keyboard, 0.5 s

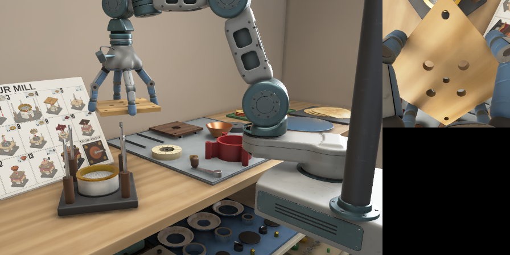R -188 184 957, 0 100 0, -41 0 91, 156, tips 0 -87 158, 87 0 158, 0 88 158, -88 0 158. Base. Camera 397, 0 26 97, 100 0 0

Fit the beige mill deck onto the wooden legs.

> a32 r28 s105 e8 x15
